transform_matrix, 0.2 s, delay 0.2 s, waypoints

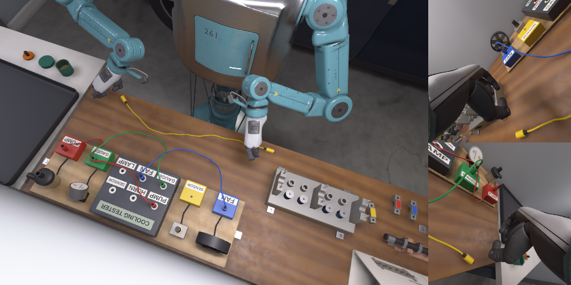R 329 -346 115, -15 -24 -96, 81 -59 2, 11, tips 17 27 106, 18 63 107, 6 43 74. L 347 200 102, 3 29 -96, -98 -20 -9, 13, tips 17 -27 106, 17 -66 108, 7 -44 74. Base. Camera 716 159 927, -38 -11 -92, -35 94 4
right matrix: 0.567 0.810 -0.148 0.329 0.775 -0.586 -0.237 -0.346 -0.279 0.020 -0.960 0.115; gripper: 0.011; thumb: 0.017 0.027 0.106; index: 0.018 0.063 0.107; middle: 0.006 0.043 0.074
left matrix: 0.214 -0.976 0.033 0.347 -0.937 -0.196 0.288 0.200 -0.275 -0.093 -0.957 0.102; gripper: 0.013; thumb: 0.017 -0.027 0.106; index: 0.017 -0.066 0.108; middle: 0.007 -0.044 0.074
base: 0.000 0.000 0.000

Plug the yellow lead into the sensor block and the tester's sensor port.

right matrix: 0.509 0.818 -0.267 0.294 0.717 -0.575 -0.395 -0.350 -0.477 0.010 -0.879 0.077; gripper: 0.012; thumb: 0.017 0.027 0.107; index: 0.017 0.066 0.108; middle: 0.006 0.043 0.075
left matrix: 0.147 -0.989 -0.019 0.305 -0.867 -0.138 0.479 0.246 -0.476 -0.054 -0.878 0.076; middle: 0.007 -0.044 0.073
base: 0.000 0.000 -0.001
